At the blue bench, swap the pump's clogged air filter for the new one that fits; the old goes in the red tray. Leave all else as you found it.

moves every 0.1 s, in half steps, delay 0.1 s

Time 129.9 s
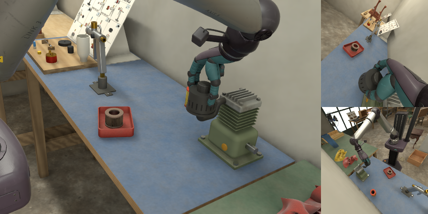C528 R532583426499600500469500595060t515510624i524584625m507585625r490542557l478542551e476497358

R501498496500638498500
R501498496500628498500
R500500494500620498500
R499498494500606498500
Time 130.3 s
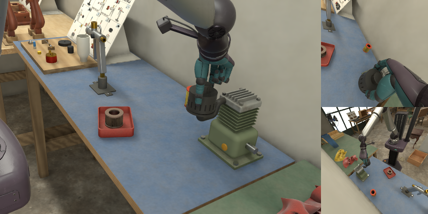C528 R532583426499600499542501591060t516509624i524584625m507584625r490543556l478542551e458486362

R499498496500592498500
R499498496500580498500
R499498496500576498500e448494573
R499498496500574498500
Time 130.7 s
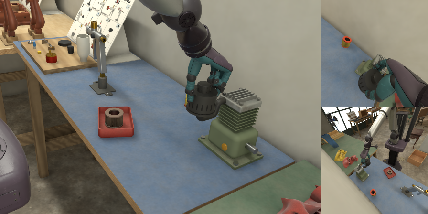C528 R532583426499600500583501556060t517509624i524584625m507584625r490543556l478542551e446482374

R499498496500576500500
R499498496500576500500t499526496m500485498
R501498496498586500500
R501498496498604499500
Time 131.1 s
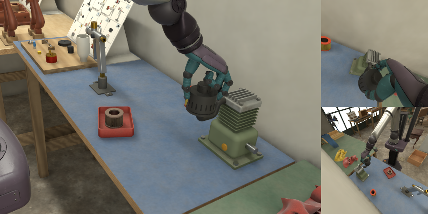C528 R532583426499600501598500519060t517510624i524584625m507584625r490543556l478542551e439482386

R501498496498622499500
R500498494498634499500e495556621
R500496494498640499500
R500496494500640500500
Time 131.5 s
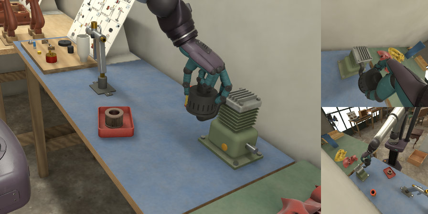C528 R532583426500600500592500460060t517509624i524584625m507584625r490543556l478542551e435488404

R499498496500640500500
R499498496500640500500t498527496m499487497
R499498496500628502500
R499498496500604502500
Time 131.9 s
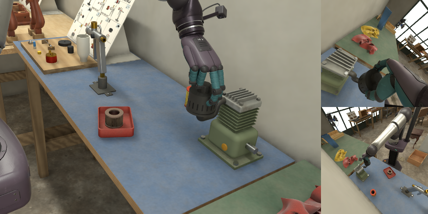C528 R532583426501600500539500408060t516508624i524583625m507583625r490543556l478542551e441500420

R497498497501574504500t500515499i499494500m500492499
R497498497500546502500t501501500i500499500m500499500
R497498497500526502500t501498500i500502500m500502500
Rt501496500i500504500m500504500
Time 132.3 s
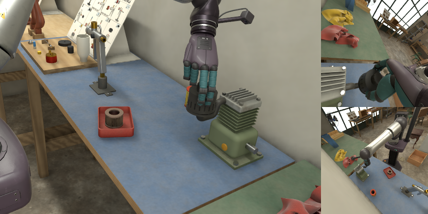C528 R532583426501600499491499400061t515508624i524584626m506584626r490543556l478542551e450509425

Rt500493500i500509500m500509500r500499502l500499501
Rm500507500r500499504l501498503
R501502498t499497500i500504500m500504500l501498506
Rr500499506l500499503
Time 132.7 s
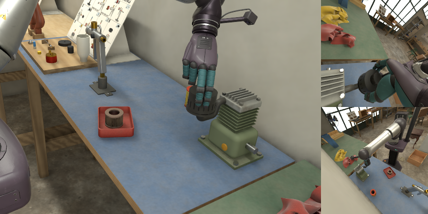C528 R532583426501600499486499401076t516501624i524591626m506592626r490542558l478541552e452510426

Rt500502500l500500502
Rr500500503l500500502
Rt500501500r500500502
R499498496500486500500r500500502
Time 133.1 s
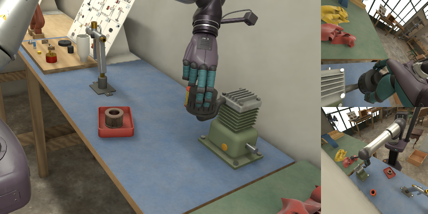C528 R532583426500600499486499401076t515501624i524592626m506592626r490541563l478540556e452510426

R499498496500466500500l500500502
R499498496502432500500r500500502
R500498498502402500500
R498498499500378500500l501500501
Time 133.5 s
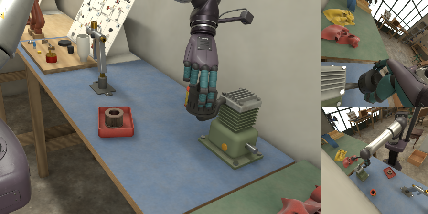C528 R532583426500600500501500400076t515502624i524592626m506592626r490541565l478539559e449507425

R498498499500366500500
R498498499500362500500
R498500499500360500500
R498500499500360498500
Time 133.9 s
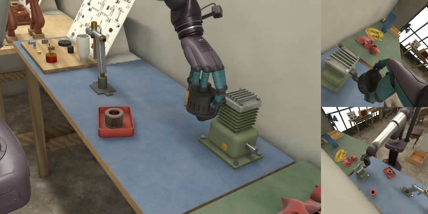C528 R532583426499600500564501423076t515502624i524592626m506592626r490541566l479539560e438495415

R498500499500362498500
R498498499501378498500
R500496498501396498500
R500496498501412498500
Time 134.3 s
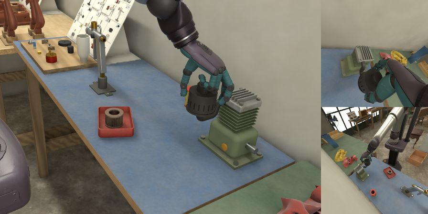C528 R532584426499600499599501486076t515502624i524592626m506592626r490541566l479539560e436485397

R499496496501420498500
R499496496501424498500
R501494496502426500500e542494422
R501494496502428500500
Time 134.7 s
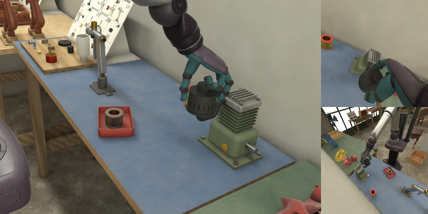C528 R532584426499600499595501532076t515502624i524592626m506592626r490541566l479539560e442482382

R501494498504424499500
R501496498504414499500
R501494498504406499500
R502494500504392501500
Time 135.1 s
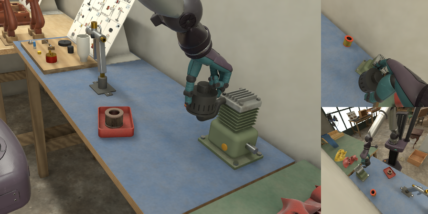C528 R532584426500600498574501568076t515502624i524592626m506592626r490541566l479539560e449482371

R500494500504378501500
R500496500504368501500
R500496498504362501500e613572466
R501496496502362501500
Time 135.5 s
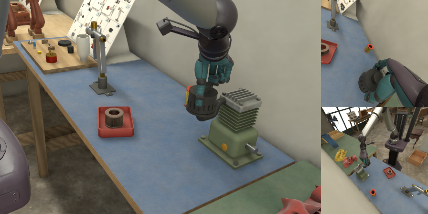C528 R532584426500600499520501598076t515502624i524592626m506592626r490541566l479539560e464489359

R499498496500360502500
R499500496500360502500
R499500496500362502500
R499500494499380502500
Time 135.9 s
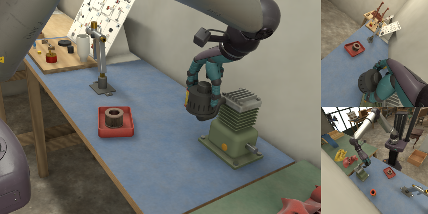C528 R532583426501600500447501585076t515502624i524592626m506592626r490541566l479539560e480501359

R499500496499406502500t500503500i500499500m500498500
R497500497497436503500t500512500i500489500m500488500
R497500497499460502500t500512500
Rt500505500i500490500m500494500
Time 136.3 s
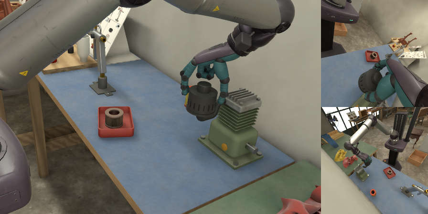C528 R532583426500600501410500543069t515505624i524589626m506589626r490541566l479539560e490511366

Rt500506500i499500500m500499499r500500499l500500499
Rt501519499i499496500m500493498r500500497l500500497
R500498498t502530495i499490499m500487497
Ri499488499r500500497
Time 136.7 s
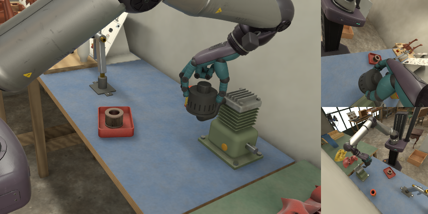C528 R532583426500600500406500535062t515509624i524586626m506586625r490541565l479539559e491513368

R498498499t502531494i499484498m500482496r500500497l501501498
Rl501501498
R498498499500510500500m500482497r500500497l501501498
R498498499500528500500m500483497r500500497l500500498
R498498499500562500500
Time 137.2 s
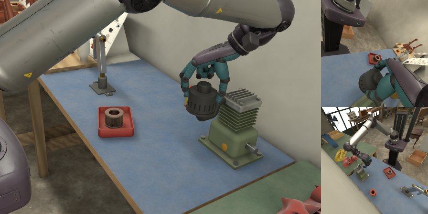C528 R532583426500600500406500535060t515510624i524585625m506586625r490541561l479540555e491513368

R498498499500600500500t503529495i498486499m499484497r500501497l500500498
R498498499500630500500
R500498498500646500500
R500498498500652500500t502528495i499487499r499501498l500501499
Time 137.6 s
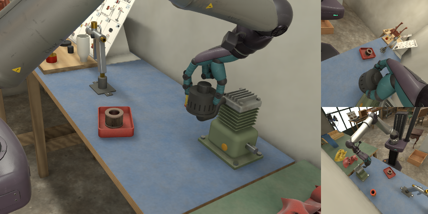C528 R532583426500600500430500571060t515510625i524585625m506585625r490541558l479540553e485506361

R500498498502652500500
R500498498502652500500
R499498496501652498500
R499498496500636498500t500528495r500501499l500500499
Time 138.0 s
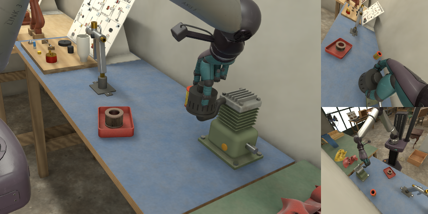C528 R532583426499600500505500600060t516510625i524585625m506585625r490542556l478541552e468491358

R501498496500614498500
R501498496500594498500
R501498496500584498500m500485497
R501498496500574498500t499528495
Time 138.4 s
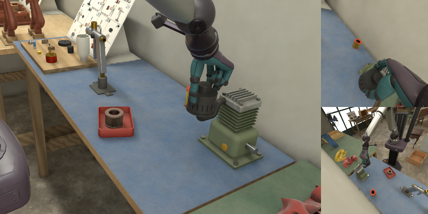C528 R532584426499600500566501575060t516510625i524585625m506585625r490543556l478542551e452483368

R501498496501564498500
R501498496501546498500
hold
hold
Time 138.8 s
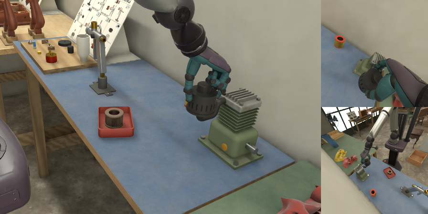C528 R532584426500600500589500546060t516510625i524585625m506585625r490543555l478541551e444481378

hold
hold
hold
R501498496500516500500
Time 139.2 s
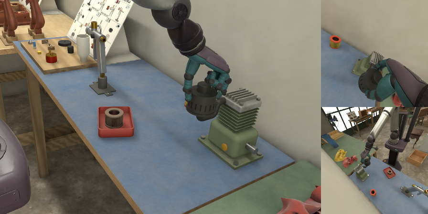C528 R532583426500600500591500541060t516510625i524585625m506585625r490543555l478541551e442481380

R501498496500532500500
R501498496500546500500t498527495m500486498
R501498496500552500500
R501498496500554500500
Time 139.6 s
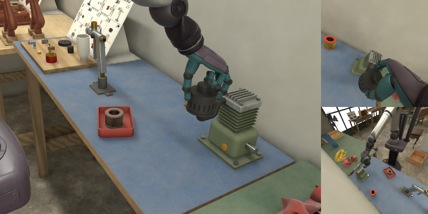C528 R532584426500600501596500529060t516510624i524585625m506585625r490543555l478541551e440482384

R501498496498556500500
R500498494498556499500
R500498494498556499500
R500498494500556500500
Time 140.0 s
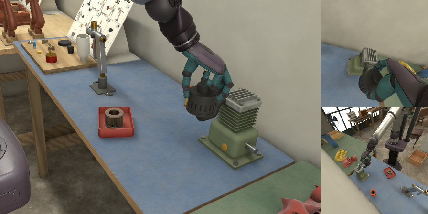C528 R532584427500600500600500501060t514510624i525585625m507585625r490543555l478541551e435484395

R500498494500556500500
R500498492500556500500
R500498492498556500500t503526496i497488499
R500498492498556500500
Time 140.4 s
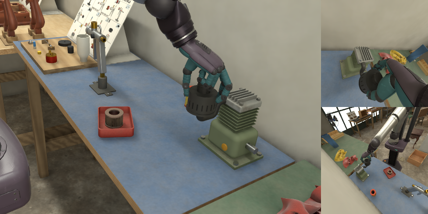C528 R532583427501600501596500472060t512510624i525584625m507586625r490543555l478541551e432487404

R500498492499554502500
R500498492499546502500t505526496
R498498490500536502500t510526496i497489499
R499498494500490500500t514526496
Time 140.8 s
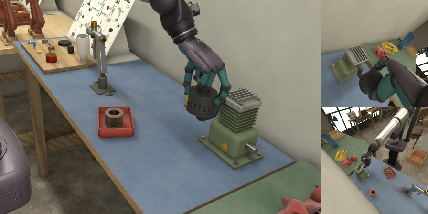C528 R532583427501600500585500447059t507510624i526583625m508586626r490543555l478541551e432492412

R500498502
Rt513527496
hold
Rm499489498
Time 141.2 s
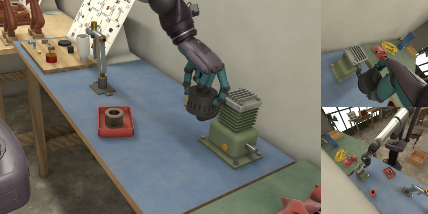C528 R532583426501600500587499451060t513509624i524584625m506583625r490543555l478541551e432491411

R500500498
Rt509527496m500489498
hold
R500500500500502500500i498488499
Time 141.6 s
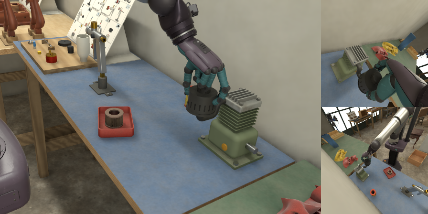C528 R532584426501600500587499452060t514509624i524584625m505584625r490543555l478541551e431491411

R500498498500500500500
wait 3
Rt506520498i498491500m500492499
Rt502507500i499497500m500497500
Rt500499500i500501500m500501500
Rt500497500i500503500m500503500
R500500498t501495500i500505500m500505500
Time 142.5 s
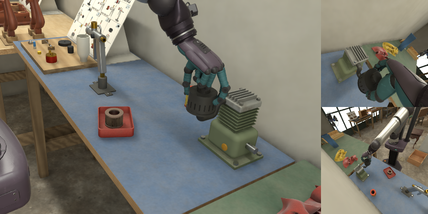C528 R532583426501600500588499452062t514508624i523585625m506584626r490543555l478541551e431491411

Rt501490500i500511500m500511500r500498504l501499504
Rt501492500i500506500m500507500r500499503l500499503
Rt501496500r500498507l501498506
R500496498t501501500r500499504l500499503
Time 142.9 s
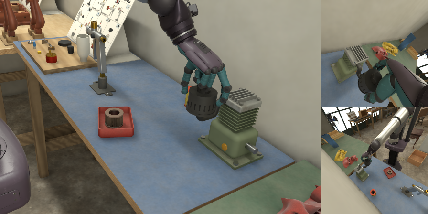C528 R532584426501600500588499452080t514499624i524595626m506594626r490541558l478541553e431491411

R500480500i500499500
R501458504t500501500r500500502l500500502
R499430502502502500500r500500502
R493410498506504500500r500500502
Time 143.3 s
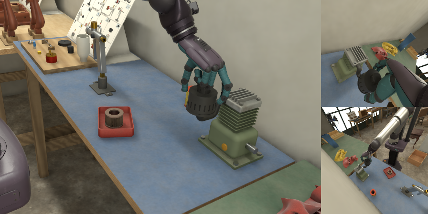C528 R532581426501600500587499451079t515500624i524593625m506594626r490540562l478539557e431490410

R485410489516510498500r500500502l501500502
R479422481528518497500r500500502
R471436474538522497500
R466444471542526496500
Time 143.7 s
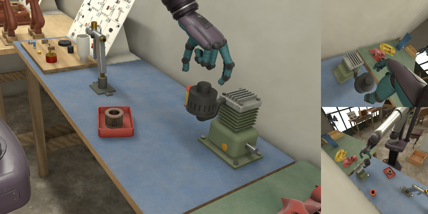C528 R530568426502600507585502448079t515500624i524593625m506594626r490540565l479539559e427486401

R464446470544526495500
R462446470544526495500
R462446470545526497500
R462450472543526498500
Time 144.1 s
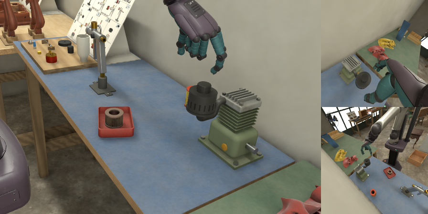C528 R525559423508595529577513438079t515500624i524593625m506594626r490540566l479539560e422480385

R467458475536522497500
R475466482529518499500
R483478488518512500500
hold
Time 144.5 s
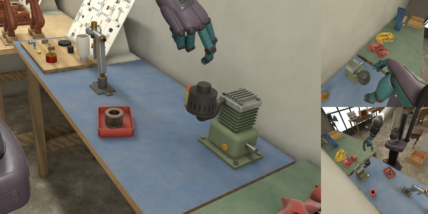C528 R520551420514587547569525433079t515500624i524593625m506594626r490540566l479539560e421477364

R495494497
R497498497502500500500
hold
hold
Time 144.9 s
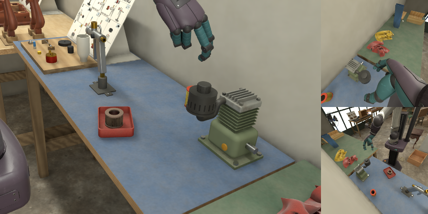C528 R519550420515585551567528432079t515500624i524593625m506594626r490540566l479539560e421478359

hold
hold
hold
hold
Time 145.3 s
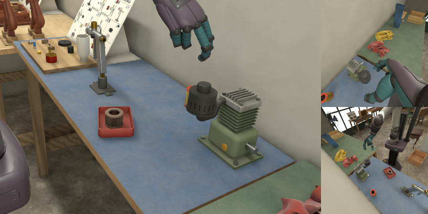C528 R519550419515585551568528432079t515500624i524593625m506594626r490540566l479539560e421478359

hold
hold
hold
hold
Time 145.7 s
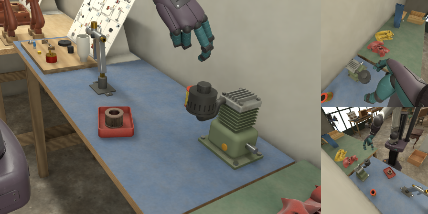C528 R519550419515585551568528432079t515500624i524593625m506594626r490540566l479539560e421478359

hold
hold
hold
hold
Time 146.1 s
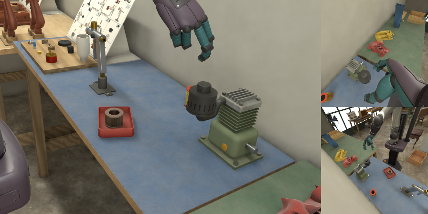C528 R519550419515585551568528432079t515500624i524593625m506594626r490540566l479539560e421478359

done
